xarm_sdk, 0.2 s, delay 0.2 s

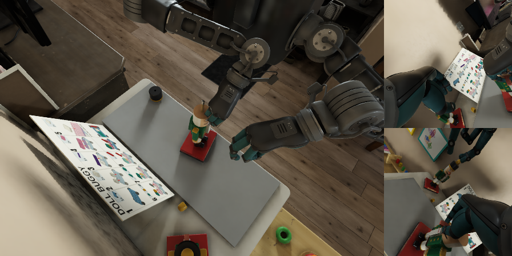R 405 136 233, 11 -24 -96, 97 24 5, 1, tips 15 36 124, 16 59 126, 7 45 66, -10 42 58. L 486 276 340, 29 -12 -95, -71 63 -30, 27, tips 15 -26 124, 24 -68 126, 6 -68 125, -10 -40 66. Base. Camera 716 308 817, -36 -31 -88, -67 74 2
right.set_servo_cartesian([405.1, 136.1, 232.6, 177.2, 15.0, 103.0])
right.set_gripper_position(9)
right.move_thumb(15.3, 35.8, 124.2)
right.move_index(16.1, 59.0, 125.5)
right.move_middle(6.8, 44.6, 65.8)
right.move_ring(-10.1, 42.2, 58.5)
left.set_servo_cartesian([485.6, 276.4, 340.0, -162.5, 5.8, -129.7])
left.set_gripper_position(241)
left.move_thumb(14.8, -25.5, 124.4)
left.move_index(23.8, -68.0, 125.5)
left.move_middle(6.2, -67.5, 124.8)
left.move_ring(-9.9, -40.2, 65.9)
base.move(0.0, 0.0, 0.0)

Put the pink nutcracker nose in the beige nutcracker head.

right.set_servo_cartesian([408.0, 128.5, 232.6, 177.2, 15.1, 103.0])
right.set_gripper_position(0)
right.move_thumb(16.1, 41.7, 122.3)
right.move_index(16.8, 53.0, 123.6)
right.move_middle(6.7, 44.7, 65.5)
right.move_ring(-10.1, 42.1, 58.6)
left.set_servo_cartesian([485.9, 276.3, 339.8, -162.5, 5.8, -129.7])
left.set_gripper_position(244)
left.move_thumb(15.0, -25.6, 124.4)
left.move_index(23.9, -68.0, 125.6)
left.move_ring(-9.9, -40.2, 66.0)
